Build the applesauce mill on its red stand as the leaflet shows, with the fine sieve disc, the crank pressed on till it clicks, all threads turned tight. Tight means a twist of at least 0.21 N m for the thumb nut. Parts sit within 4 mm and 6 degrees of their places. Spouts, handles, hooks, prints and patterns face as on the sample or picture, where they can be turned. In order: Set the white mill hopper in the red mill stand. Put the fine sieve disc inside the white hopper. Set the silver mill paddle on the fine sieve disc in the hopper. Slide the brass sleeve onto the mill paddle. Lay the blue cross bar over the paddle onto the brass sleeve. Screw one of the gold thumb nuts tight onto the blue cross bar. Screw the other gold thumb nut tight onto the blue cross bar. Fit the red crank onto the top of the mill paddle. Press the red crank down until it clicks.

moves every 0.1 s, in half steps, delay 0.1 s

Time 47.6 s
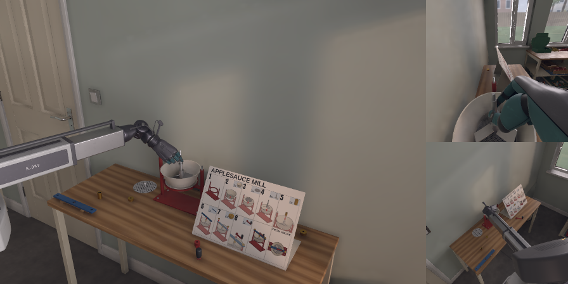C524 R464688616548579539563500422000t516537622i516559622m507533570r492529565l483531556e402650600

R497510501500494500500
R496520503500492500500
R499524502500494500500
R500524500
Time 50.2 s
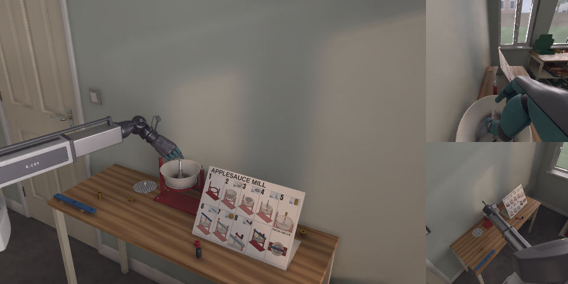C524 R461681617546579541566500425019t515520622i515576623m507534580r492530572l482531565e399644599

R404504506m499501503r500501503l500501503
R395522506m499501502r500501503l500501502
R397532507500498500500l500501502
R402538507m500501501
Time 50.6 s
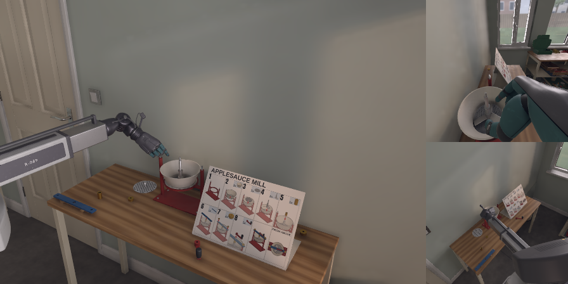C524 R442680619546579542567500426022t515519622i515577623m506535586r492531577l482532569e382644598

R402542507499498502500
R402548507
R404552506
R411558507501498503500
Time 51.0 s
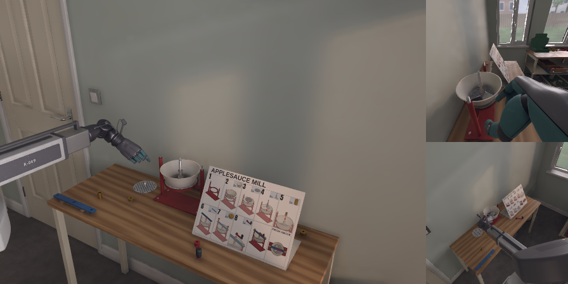C524 R420689620546579542568500427023t515519622i515577623m506536587r491532578l481532570e362651598

R415564507
R416568505499498502500
R416570505
R415568507499498502500
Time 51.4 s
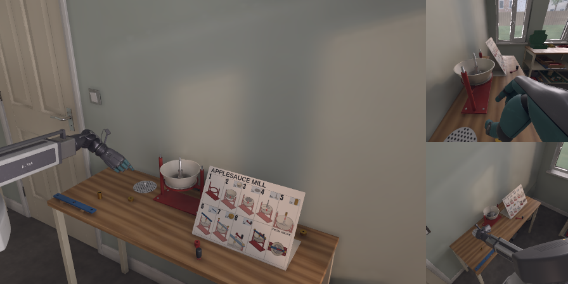C524 R400702622545579542569500427023t515519622i515577623m506536587r491532578l481532570e345662597

R415566507
R415564507499498502500
R413562506499496502500
R413562506
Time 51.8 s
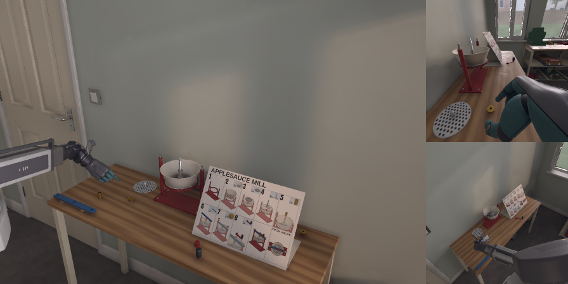C524 R381717624545579543569500428023t515519622i515577623m506536587r491532578l481532570e329674598

R418558506
R442542506
R470524503
R488510501
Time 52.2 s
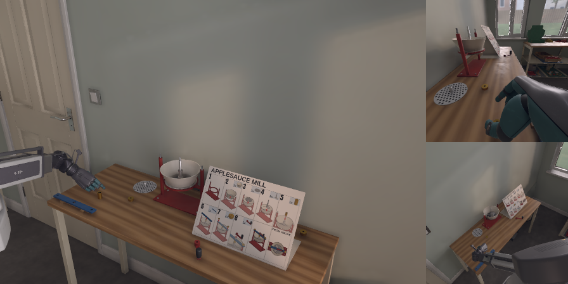C524 R364729625544579543570499429023t515519622i515577623m506536587r491532578l481532570e315684598

hold
hold
R504500500
hold
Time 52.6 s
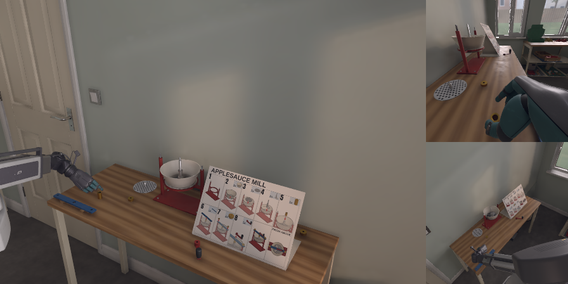C524 R362730625544579543570500429023t515519622i515577623m506536587r491532578l481532570e314684598

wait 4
R504500502
hold
hold
hold
R501520498
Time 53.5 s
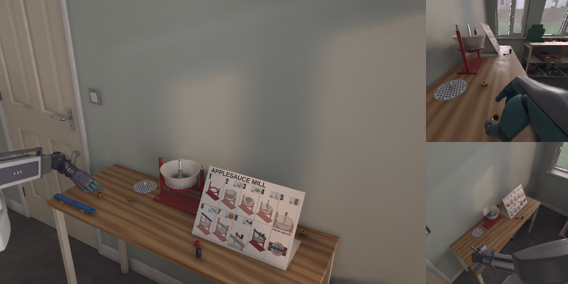C524 R362730626544579543570500429023t515519622i515577623m506536587r491532578l481532570e314684599

R499540497500498500500
R501542498
R501532498
R501524498502500501500
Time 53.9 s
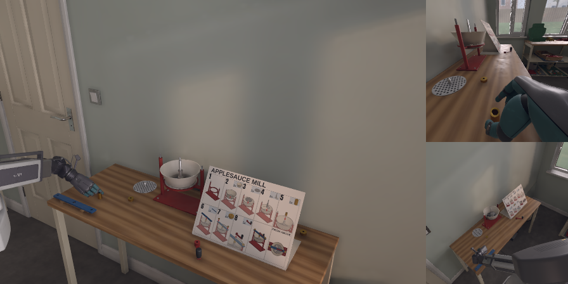C524 R362737625543579543571500430023t515519622i515577623m506536587r491532578l481532570e314690599

R501520498
hold
hold
hold
